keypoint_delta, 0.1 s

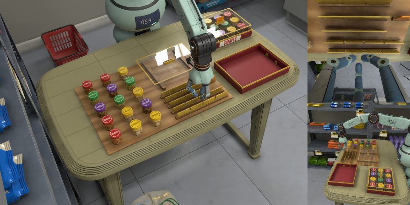R 129 952 925, -1 100 0, 100 1 -3, 15, tips 0 -16 146, 14 8 146, -14 8 146. Base. Camera 1048, -5 73 68, 100 6 0

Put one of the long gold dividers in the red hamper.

R501522501496500500505500499t500500500i500500500m500500500
